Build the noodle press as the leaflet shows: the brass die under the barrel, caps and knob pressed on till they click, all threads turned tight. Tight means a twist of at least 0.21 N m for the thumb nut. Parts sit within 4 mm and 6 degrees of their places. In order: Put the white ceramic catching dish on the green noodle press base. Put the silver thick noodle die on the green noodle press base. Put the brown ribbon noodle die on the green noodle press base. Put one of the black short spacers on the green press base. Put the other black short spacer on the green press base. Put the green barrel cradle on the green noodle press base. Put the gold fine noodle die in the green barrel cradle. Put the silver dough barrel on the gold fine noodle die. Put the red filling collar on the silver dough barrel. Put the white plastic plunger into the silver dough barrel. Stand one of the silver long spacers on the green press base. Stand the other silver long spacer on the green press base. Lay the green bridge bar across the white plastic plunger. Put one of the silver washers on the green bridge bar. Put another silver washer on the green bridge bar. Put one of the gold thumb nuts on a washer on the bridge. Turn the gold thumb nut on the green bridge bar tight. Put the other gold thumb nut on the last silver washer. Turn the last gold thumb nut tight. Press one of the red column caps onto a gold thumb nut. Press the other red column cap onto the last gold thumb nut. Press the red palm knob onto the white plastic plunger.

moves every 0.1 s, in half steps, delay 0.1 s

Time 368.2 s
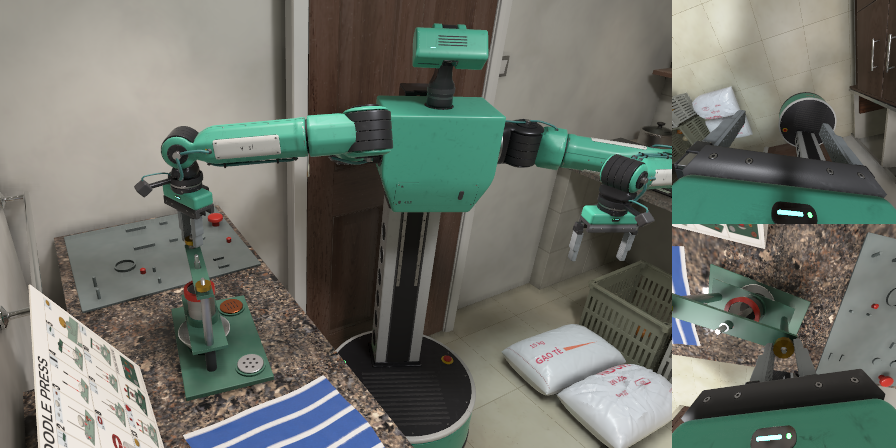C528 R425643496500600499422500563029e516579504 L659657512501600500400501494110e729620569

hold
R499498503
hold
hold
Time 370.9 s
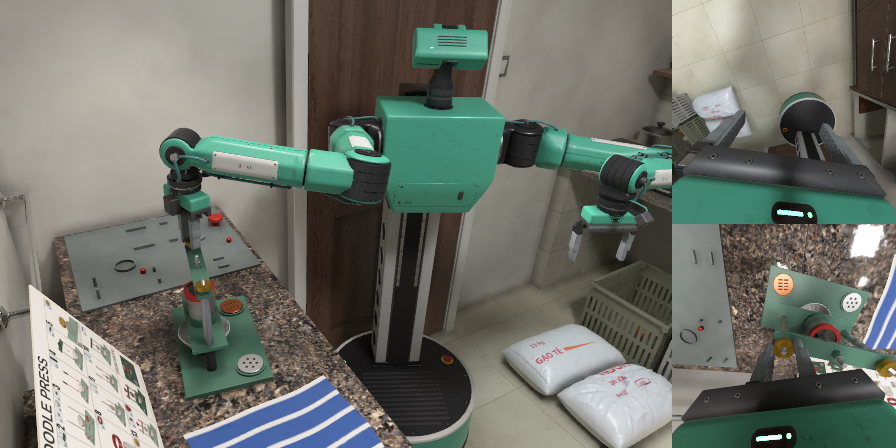C528 R424643495499600499564500423029e516601498 L659656512501600500400501494110e729620569

R504498507499536498500
R504498507499534498500
R504498507499532498500
R506498505499530498500
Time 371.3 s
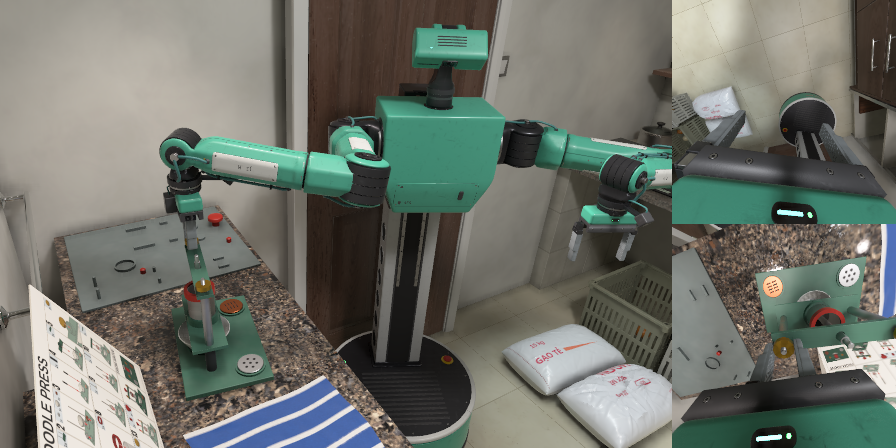C528 R424643495499600499537500407029e516603498 L659656512501600500400501494110e729620569

R506498505499520498500
hold
hold
R501496504500500500500
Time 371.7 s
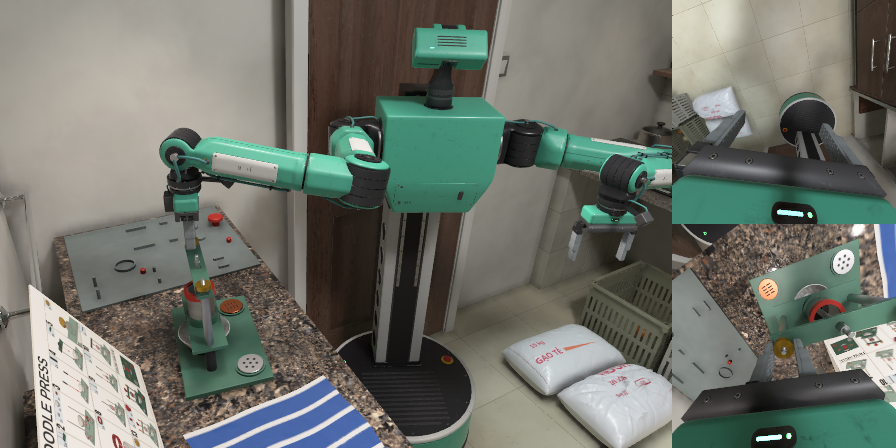C528 R424643495499600499523500403029e516603498 L659656512501600500400501494110e729620569

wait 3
R501498502
R501498502500500500500
hold
hold
R501498504499492498511
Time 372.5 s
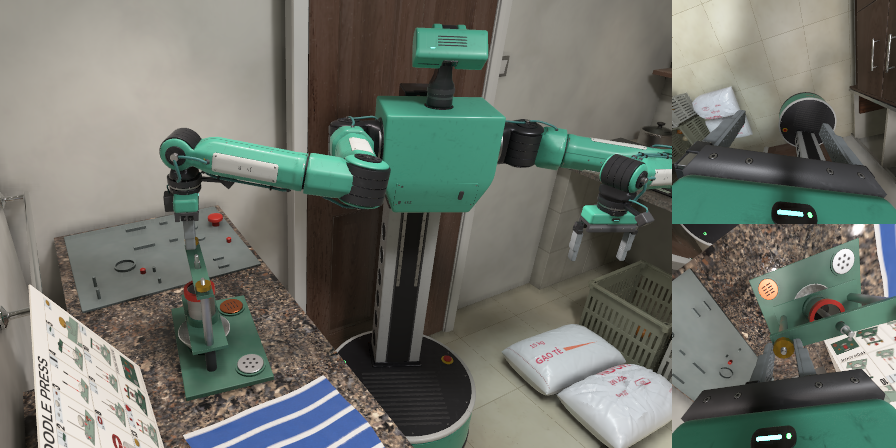C528 R424643495499600499522500403029e516603498 L659656512501600500400501494110e729620569

R503498503499452498500
R504498505500410500500
R503498503500394500500
R501498502502392499500
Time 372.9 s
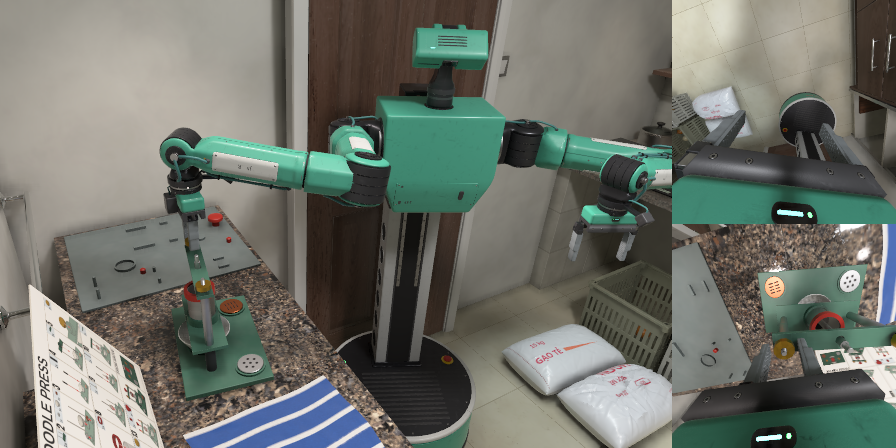C528 R425643496500600499555499416040e516602498 L659657512501600500400501494110e729620569

R499500503502392499500
R499500503500392500500
R499498503500390500500e506478505
R499498503501390502500
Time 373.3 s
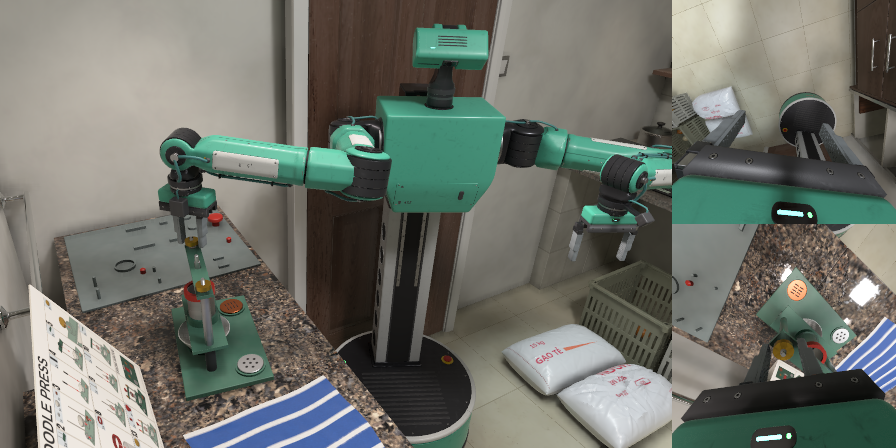C528 R425643496500600499599500483040e516599498 L659657512501600500400501494110e729620569

R499498503501392502500
R499498503500392500500
R499500503500390500500
R499500503500392500500e504474507
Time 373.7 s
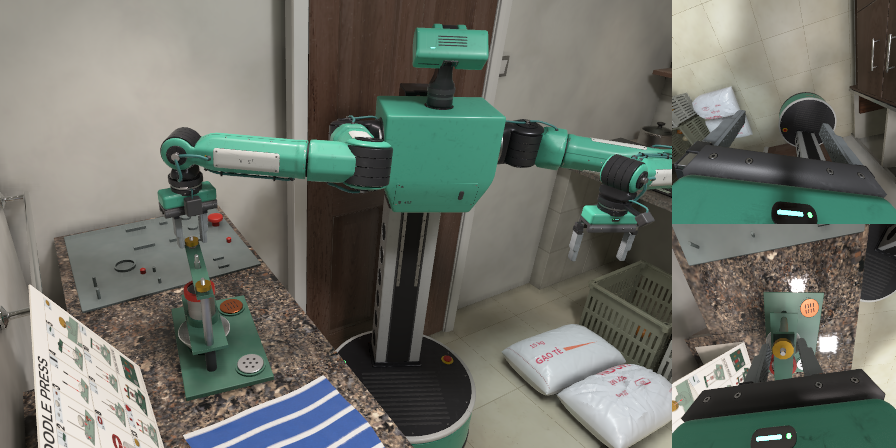C528 R425643496500600499579500561040e517594499 L659657512501600500400501494110e729620569

R501498502500392500500
R499498503501390502500
R499498503501390502500
R499498503500392500500
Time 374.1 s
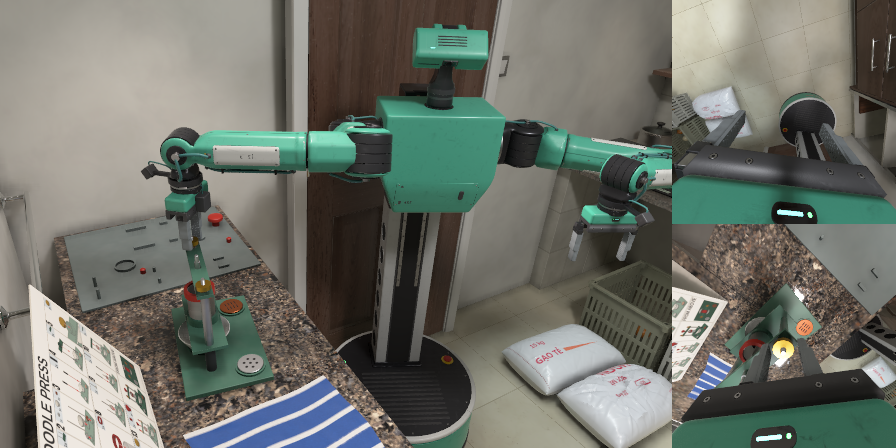C528 R425643496500600499508501600040e517588501 L659657512501600500400501494110e729620569

R501500502500392500500
R499500503500392500500e499470511
R499498503500392500500
R499498503500390500500
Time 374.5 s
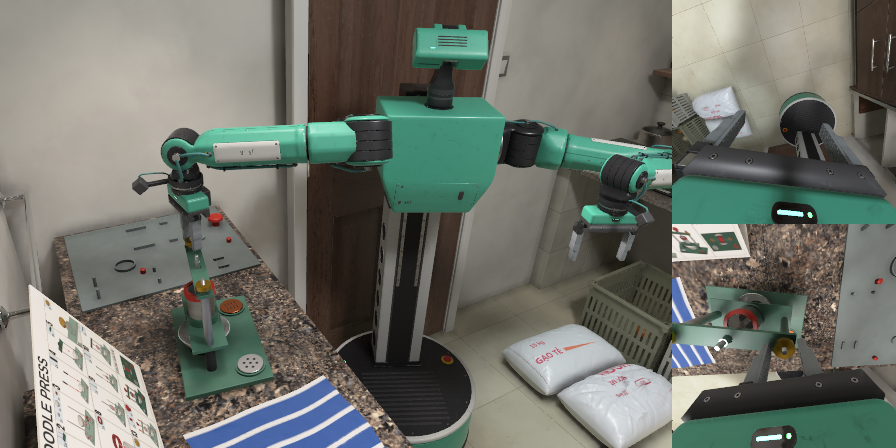C528 R425643496500600499432500574040e517582503 L659657512501600500400501494110e729620569

R499498503501390502500
R501498502500392500500
R501500502500392500500e493462517
R499500503500390500500
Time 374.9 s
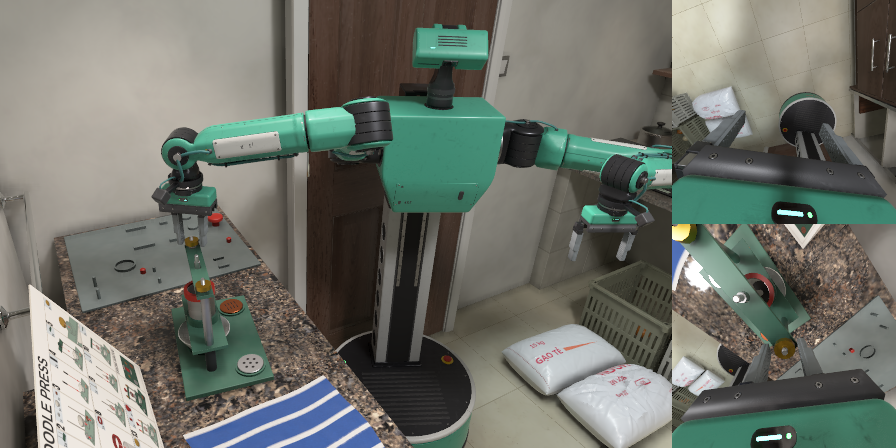C528 R425643496500600499400500500040e516575506 L659657512501600500400501494110e729620569

R499498503500390500500
R499498503500392500500
R501498502500392500500
R499498503500398500500
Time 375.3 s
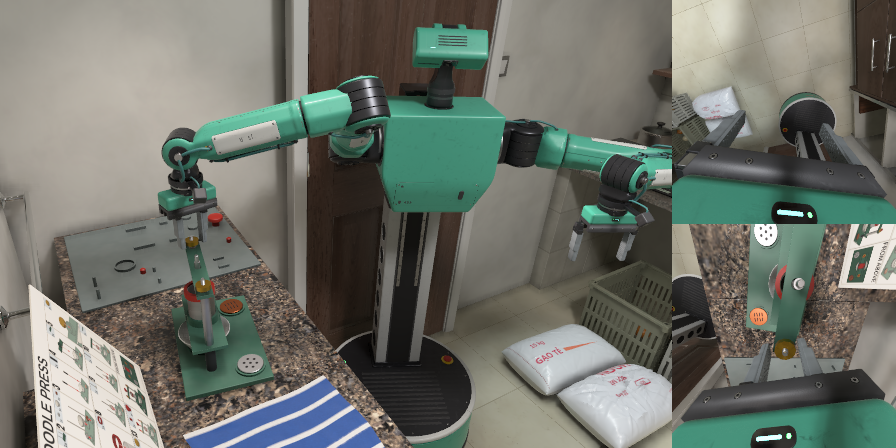C528 R425643496500600499432499426040e513566511 L659657512501600500400501494110e729620569

R499498503500436500500
hold
hold
hold
